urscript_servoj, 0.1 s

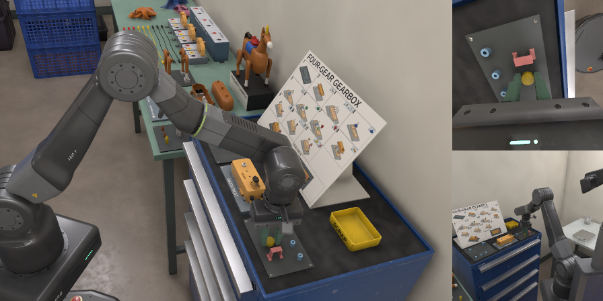R joints -23 47 69 0 64 86, 625 169 21, 0 0 -100, -90 -44 0, 23. Torso joints 499. Base. Camera 658 -455 771, -20 76 -62, 95 29 6
servoj([-0.3988, 0.8249, 1.1969, 0.0040, 1.1157, 1.5067])
rq_move(202)
set_torso([0.499])
set_base([0.000, 0.000, 0.0000])

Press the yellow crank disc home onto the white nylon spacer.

servoj([-0.3986, 0.8195, 1.1942, 0.0040, 1.1239, 1.5066])
rq_move(255)
